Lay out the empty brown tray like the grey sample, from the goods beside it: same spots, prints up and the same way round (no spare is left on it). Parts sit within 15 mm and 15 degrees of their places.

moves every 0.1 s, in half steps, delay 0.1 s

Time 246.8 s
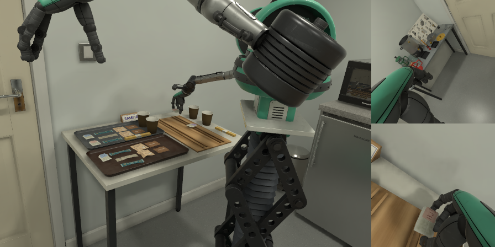C521 R498629647500600501445499584030t516514625i521579626m506540610r490540566l478539559e578551581 L446520383499600500599501513096t515512623i521394624m504394625r487393622l472396602e533511342

hold
R498498484
R497496460
R496496431
R492496406
R489498382
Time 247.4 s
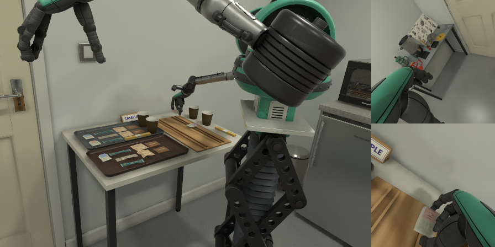C521 R498629637500600501445499583030t516514625i521579626m506540610r490540566l478539559e582552581 L446520383499600500599501513096t515512623i521394624m504394625r487393622l472396602e533511342

R486498365498498501500
R483500356
R478500356e515532468
R474500355499498498500e500534468
R470498357e488538466
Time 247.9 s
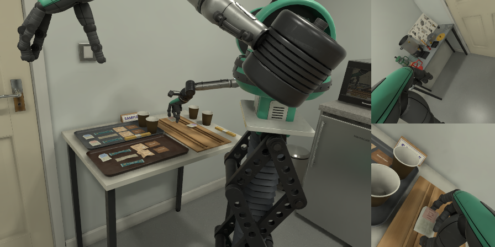C521 R493629603499600501444498583030t516514625i521579626m506540610r490540566l478539559e590559573 L446520383499600500599501513096t515512623i521394624m504394625r487393622l472396602e533511342

R464498359e477542460
R459500361498498501500
R453498362498496501500
R449500363
R441498366
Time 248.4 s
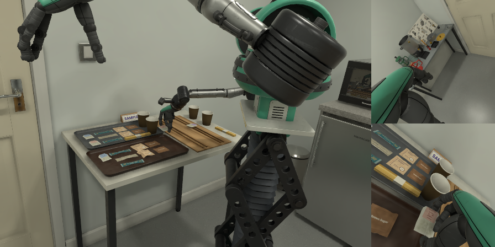C521 R484628568499600501443499582030t516514625i521579626m506540610r490540566l478539559e584570562 L446520383499600500599501513096t515512623i521394624m504394625r487393622l472396602e533511342

R436500368500498500500e424540436
R431498373e417532434
R426498377500498500500e413524429
R423498378
R419500380500498500500e405504424
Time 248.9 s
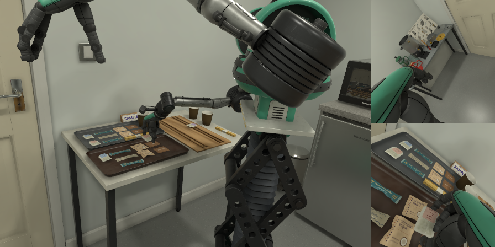C521 R467629535500600501442499582030t516514625i521579626m506540610r490540566l478539559e565579545 L446520383499600500599501513096t515512623i521394624m504394625r487393622l472396602e533511342

R415502381500496500500e393484444
R412504385e385468452
R413512393e393462433
R418522399e406458417
R436534418e421454428
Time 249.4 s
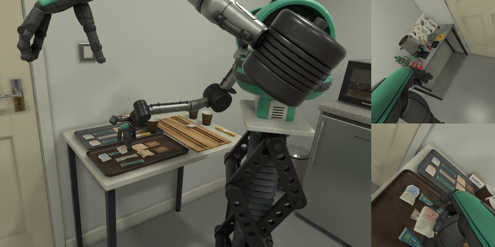C521 R447630509500600502441498581030t516514625i521579626m506540610r490540566l478539559e538575528 L446520383499600500599501513096t515512623i521394624m504394625r487393622l472396602e533511342

R455544443e437454450
R477546475e460466475
R493538494e479480491
R502520504
hold
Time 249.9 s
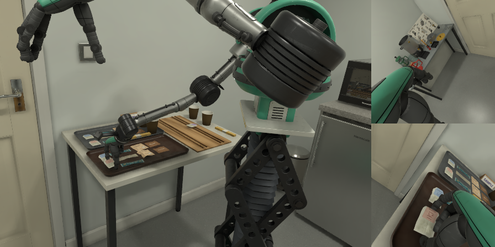C521 R437640496500600501441499581030t516514625i521579626m506540610r490540566l478539559e524566516 L446520382499600500599501513096t515512623i521394624m504394625r487393622l472396602e533512342

hold
hold
hold
Rt499491500i500506500
hold
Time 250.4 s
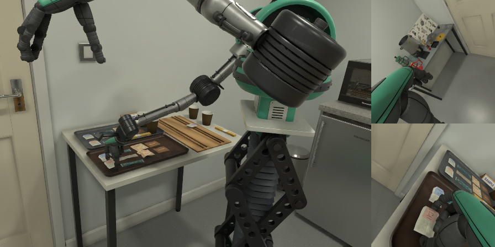C521 R437640496500600501441499581031t516514625i521579626m506540610r490540566l478539559e524565516 L446520382499600500599501513096t515512623i521394624m504394625r487393622l472396602e533511342

R500500500i500506500
Ri500505500
hold
hold
hold
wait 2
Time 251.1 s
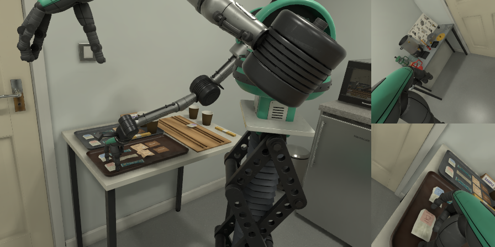C521 R437640496500600501441499581044t515505625i521588626m506540610r490540566l478539559e524565516 L446520383499600500599501513096t515512623i521394624m504394625r487393622l472396602e533511342

R500496500
R500492500e496498512
R501482502e496496521
R501472502e496498523
R502454499
R502444499
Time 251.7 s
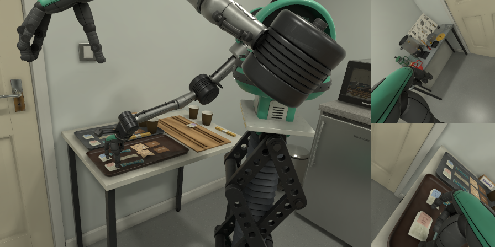C521 R437636497499600501441499581044t515505625i521588626m506540610r490540566l478539559e523565519 L446520383499600500599501513096t515512623i521394624m504394625r487393622l472396602e533511342

R500458500
R500480500
hold
hold
hold
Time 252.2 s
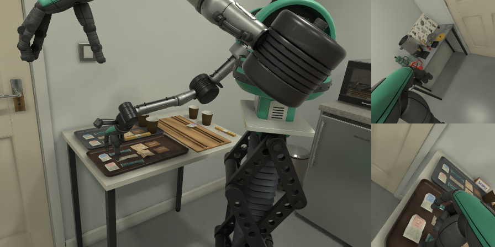C521 R437629496499600501441499581044t515505625i521588626m506540610r490540566l478539559e523565522 L446520382499600500599501513096t515512623i521394624m504394625r487393622l472396602e533511342

Ri500501500m500501500
Rt500496500i501505500m499509506
Rt500490500i502511500m498529515
Rt500485499i502512500m498548516
Rt500487499i502512499m501547509
Rm503532502
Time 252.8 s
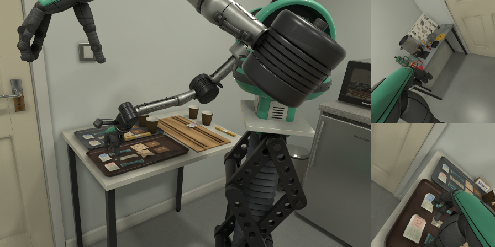C521 R437629496499600501441499581073t515496625i523599626m503568625r490540566l478539559e523565522 L446520382499600500599501513096t515512623i521394624m504394625r487393622l472396602e533511342

Rt500497499m503521498
hold
hold
hold
R516496513500502500500t500508502i500497501m500497500
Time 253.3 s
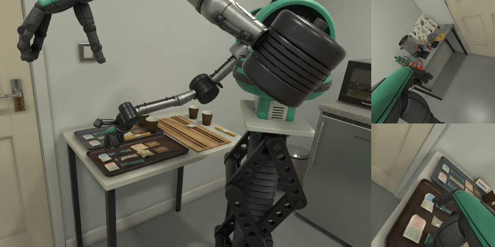C521 R437629496499600501441499581096t515488623i524604625m506606625r490540566l478539559e523565522 L446520383499600500599501513096t515512623i521394624m504394625r487393622l472396602e533511342

R535492529500506500500t500513502i500492501m500491500
R562492552500512500500t499516501i500489500m500488500
R584494568500518500500t499512500m500488500
R601500584499526498500t500509499i500496498m500488500
R610502591499530498500t500511500i500494499m500488500e582524579
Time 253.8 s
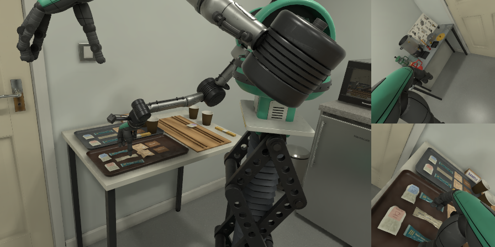C521 R451628507499600501449499586072t515505625i524592626m506592625r490540566l478539559e532571533 L446520383499600500599501513096t515512623i521394624m504394625r487393622l472396602e533511342

R614502594499536498500t500514500i500489500m500488500e585516576
R616500593500538500500t500512500i500488500m500488500e586508569
R614500594501542497500i500488500m500489500e587504560
R614502594501544497500t500502500i500490500m500495500e587498555
R614502594501546497500t500501500i500495500m500497500e589492550
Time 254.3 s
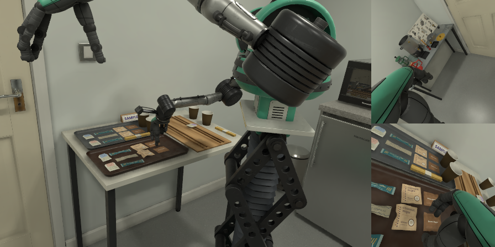C521 R479627531499600501478499598040t515521624i523577625m506574625r490540566l478539559e554575551 L446520383499600500599501513096t515512623i521394624m504394625r487393622l472396602e533511342

R614502594499546498500i500499500m500498500e591484549
R614500594499546498500t501510498i500496499m500494498r500501499l501500499e592476545
R616502593501548497500t500502500i500498500m500498500r500501500l501500500e592470540
R616500593501548497500t500499500i500499500m500501500r500500501l500500501e590464537
R614502594501548497500m500503501e592456534
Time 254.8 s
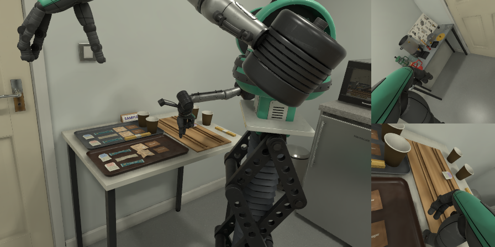C521 R507628554500600501518499598030t515525624i523571625m506569625r490540565l479539559e577570563 L446520383499600500599501513096t515512623i521394624m504394625r487393622l472396602e533511342

R614502594502546499500
R614502594502544499500
R616502593501542497500
R614500594499542498500
R614500594500538500500
